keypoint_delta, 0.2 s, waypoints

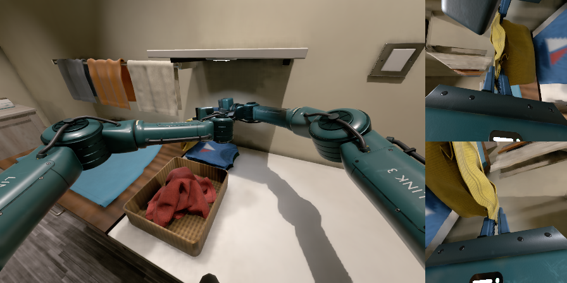R -13 229 645, -78 21 59, -14 -98 16, 8. L -66 223 520, -43 25 86, 5 97 -26, 8. Base. Head -1 31. Camera 426, 0 52 85, 100 0 0

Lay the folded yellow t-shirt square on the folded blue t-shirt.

R502515499499493501501502499 L502514499500495501500504499 B500500500
